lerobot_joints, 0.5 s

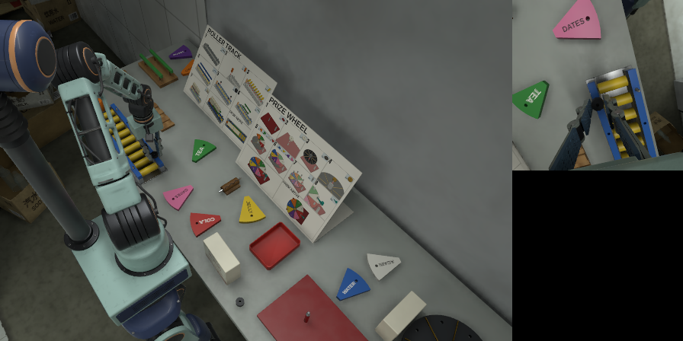R joints -80 41 -24 111 30 33 129, 252 399 73, 0 0 -100, -100 5 0, 26. Torso joints 445. Base. Camera -43 -543 1223, 37 46 -80, 79 -62 1
{"j1.pos": -79.8, "j2.pos": 41.2, "j3.pos": -23.7, "j4.pos": 111.4, "j5.pos": 29.5, "j6.pos": 33.3, "j7.pos": 129.3, "grip.pos": 19, "t1.pos": 444.7, "forward.pos": 0.0, "left.pos": 0.0, "turn_left.pos": 0.0}

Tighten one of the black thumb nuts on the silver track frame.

{"j1.pos": -82.5, "j2.pos": 42.1, "j3.pos": -27.0, "j4.pos": 111.4, "j5.pos": 33.3, "j6.pos": 34.2, "j7.pos": 140.5, "grip.pos": 12, "t1.pos": 444.7, "forward.pos": -0.2, "left.pos": 0.1, "turn_left.pos": 0.0}
